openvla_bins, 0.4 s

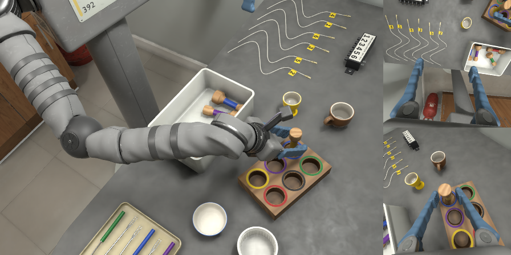R 251 34 874, 72 7 69, 46 70 -54, 45. L 179 -340 868, 14 55 82, -62 70 -36, 124. Camera 860, -14 -55 -82

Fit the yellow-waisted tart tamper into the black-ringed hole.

129 128 128 127 127 128 10 128 128 128 128 128 128 255
